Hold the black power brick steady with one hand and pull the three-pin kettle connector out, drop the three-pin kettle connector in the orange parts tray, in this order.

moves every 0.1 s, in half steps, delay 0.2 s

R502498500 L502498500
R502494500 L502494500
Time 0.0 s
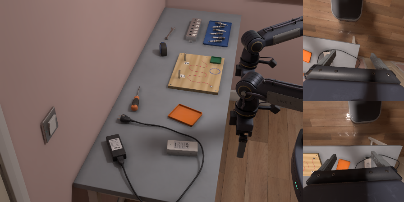C538 R592734562500600500485500401110e667657578 L572725481500600500485500401110e636657436

R502480498e500482500 L502480498e500482500
R502462498e500464500 L502462498e500464500
R502450498e500456500 L502450500e500456500
R502450500e500458500 L502450500e500458500
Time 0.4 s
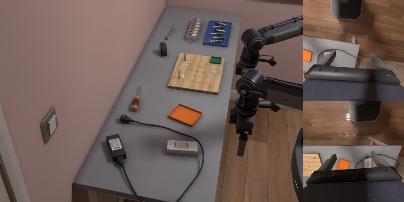C538 R592731562500600500485500401110e667656578 L572722480500600500485500401110e636655436

R502454500e500458500 L502454500e500458500
R502460500e498458500 L502460500e500458500
R502468498e496458500 L502468500e498458500
R502484498e496474500 L502484498e498474500
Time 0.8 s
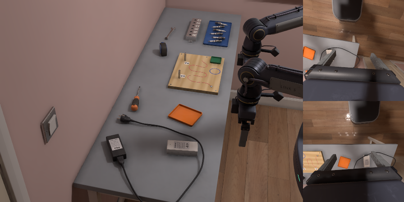C538 R592721562500600500485500401110e667647578 L572712481500600500485500401110e636646436

hold
hold
hold
hold
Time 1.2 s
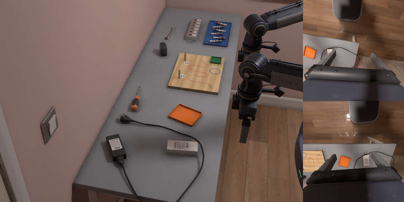C538 R592718562500600500485500401110e666641578 L572709480500600500485500401110e636640436

hold
B504497503
B513490509
B523483517
B532477523
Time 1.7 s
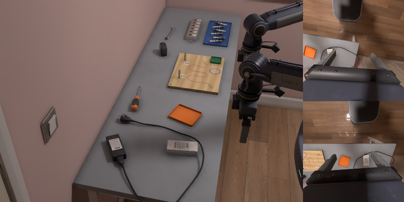C538 R591717562500600500485500401110e666641578 L572709480500600500485500401110e636640436

B540471529
L500500502 B545466533
B549464536
B553462539
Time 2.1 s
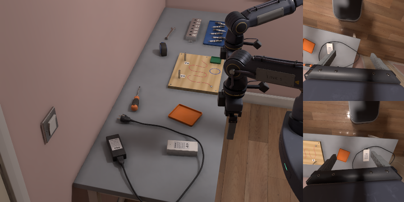C538 R573718568500600500493500400110e649641588 L560709485500600500493500400110e628640444

B552463538
B551463537
B547466534
B541470530
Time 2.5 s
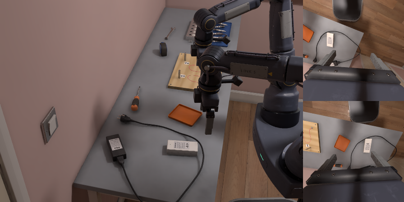C538 R545718574500600500504500400110e619641603 L542709491500600500504500400110e615640457

B533476524
B525481518
B515488512
B506495505
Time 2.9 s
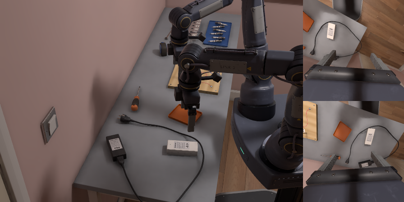C538 R524718577500600500513500401110e594641612 L528709493500600500513500401110e603640466

hold
hold
hold
hold
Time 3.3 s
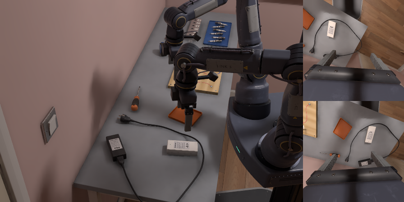C538 R522717577500600500514500401110e588641614 L527709493500600500514500401110e600640469

hold
hold
R501500498500498500476 L500500500500502500460
R490508494500488500500 L489510506499510502460
R475516488499476502500 L475522514501520503460
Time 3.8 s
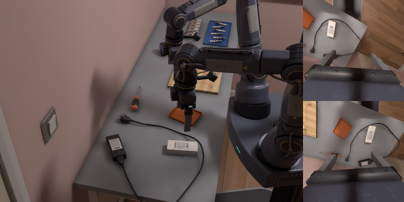C538 R521718577500600500514500401110e588641614 L526709493500600500514500401110e600640469

R460526482499464502500 L462532522503532503500
R451532477497454501500 L451540528502538505460
R444536472497448503500 L443546531502544507465
R442538473499446504500 L440550533502548507500
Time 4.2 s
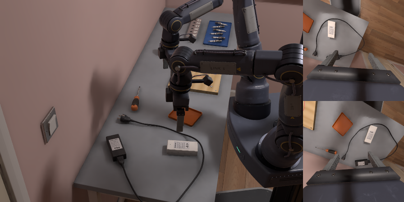C538 R516721574500600500530500405086e582642612 L521713496499600501499501400089e594641470

R444538472499446504500 L441552531503550508500
R446538473497446503500 L443554531503550508500
R445540475497448503500 L445556530502548507500
R447542475499446504500 L447558531502548507500
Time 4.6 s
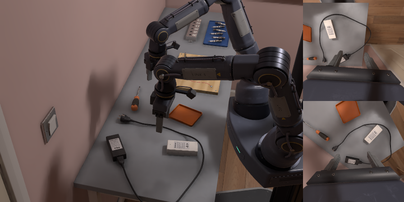C538 R503730568499600498566499425086e568646608 L507724503495600504464502407060e581646473

R448546473499446504500 L448560529503550508500
R450546474497446503500 L451562528504548506500
R451550477497446503500 L453566527502538505500
R450554474499448504500 L453570527502530505500
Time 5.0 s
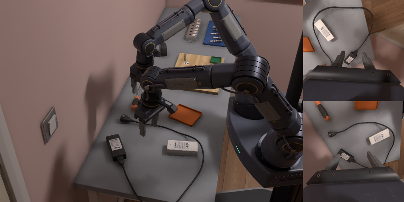C538 R491739562499600496590499457086e554654604 L495738510493599508432501426054e568654475

R446562473499456502500 L453572527503526503500
R444568472497462501500 L456574524504524501500
R444576474497464501500 L458576525504522501500
R447576475497466501500 L463574522503522503500
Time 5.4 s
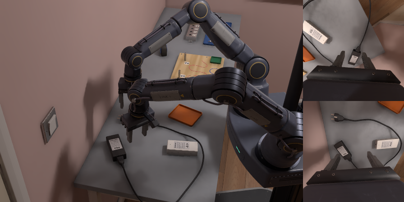C538 R479752557500600494600500493086e541665601 L484753515493599511416500446054e555666478

R456574476497468501500 L468570517503520503500
R460568480497472501500 L473562515503518503500
R471552487499478502500 L480548514503514503500
R480538490499484502500 L486536509501510503500
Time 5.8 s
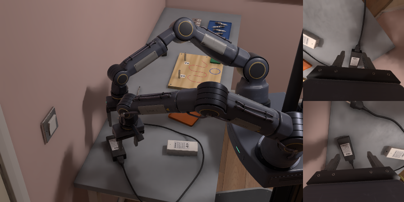C538 R469766552502600492599499517086e529682594 L476768520494599514409501459054e545680481

R492518493499492502500 L494518504
R499506497
hold
hold
